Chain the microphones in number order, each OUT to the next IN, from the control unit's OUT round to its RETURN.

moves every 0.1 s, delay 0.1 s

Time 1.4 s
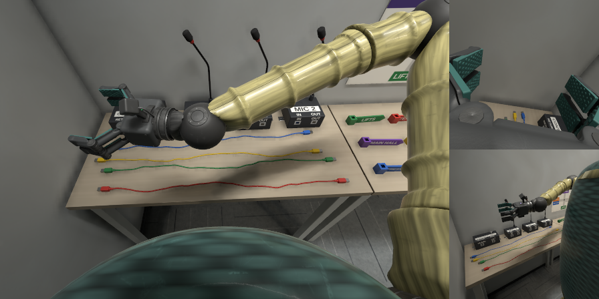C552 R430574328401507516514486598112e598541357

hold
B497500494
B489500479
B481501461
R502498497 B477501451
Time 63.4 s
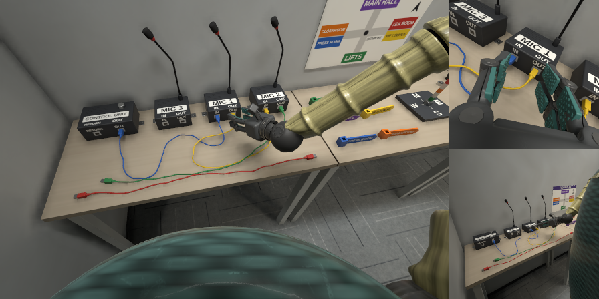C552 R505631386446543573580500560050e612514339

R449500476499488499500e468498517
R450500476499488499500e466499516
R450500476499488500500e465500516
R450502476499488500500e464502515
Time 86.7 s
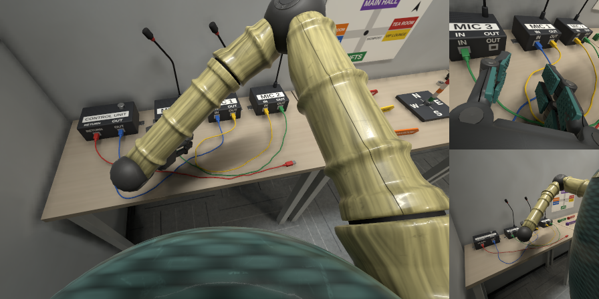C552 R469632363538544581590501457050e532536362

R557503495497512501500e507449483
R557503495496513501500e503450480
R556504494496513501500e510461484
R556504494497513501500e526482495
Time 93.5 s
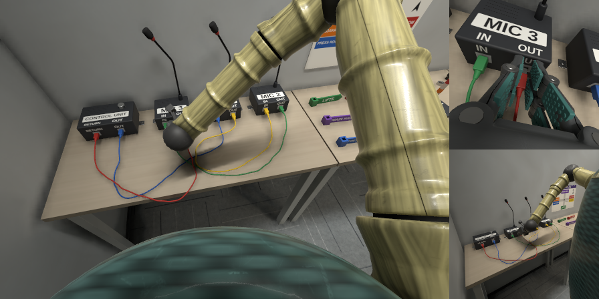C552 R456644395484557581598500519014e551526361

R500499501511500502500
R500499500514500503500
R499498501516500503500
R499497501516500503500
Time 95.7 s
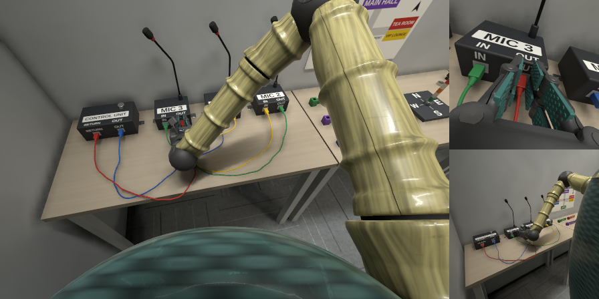C552 R455644396481530594598501520030e543536363

hold
R500499499
R501494495499500499500
R503487489498500499500
R506479483495500499500e510476493
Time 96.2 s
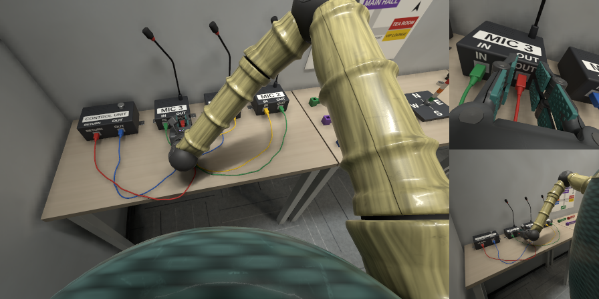C552 R456641394481531593598501520030e545533363

R509473477493500499540e516468490
R515465474492500498540e525462486
R519462471491500498540e532459483
R521460470490499498540e535457479
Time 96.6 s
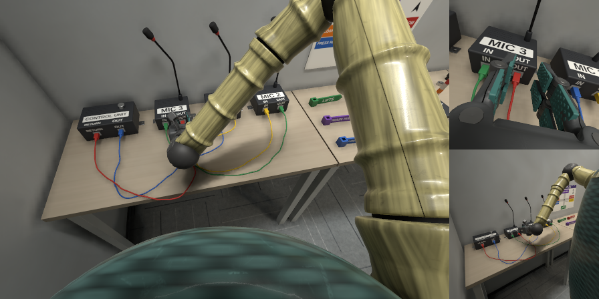C552 R461630384482540590598500520056e554518357

R521461470490499498540e536457476
R520463472491499498528
R518467475492500498500
R513476482493500498500
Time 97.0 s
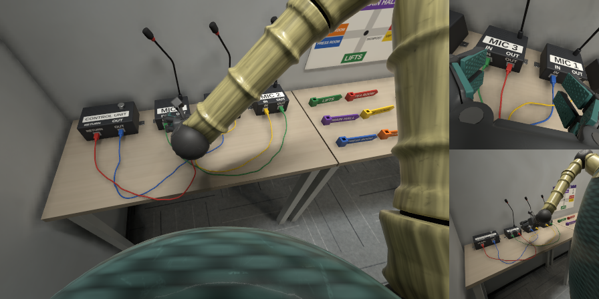C552 R470614372482552583598500521112e569502347

R508485488495500499500
R504493495
hold
hold
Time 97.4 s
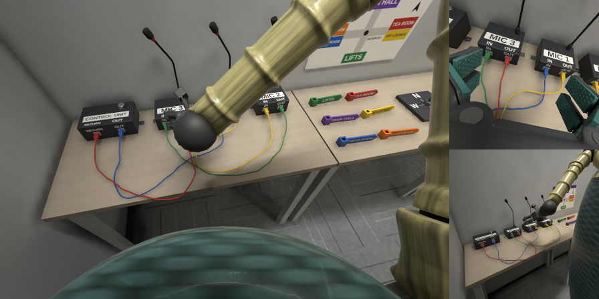C552 R473608368482557580598500521112e573498343

hold
hold
hold
hold
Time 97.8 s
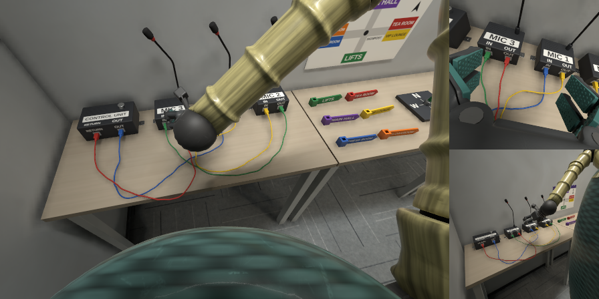C552 R473608368483557580598500521112e573498344

hold
hold
hold
hold
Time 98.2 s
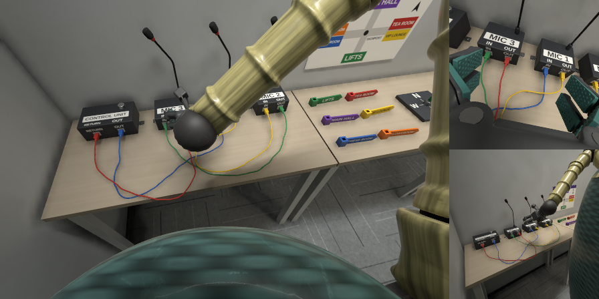C552 R473608368483557580598500521112e573498344

done
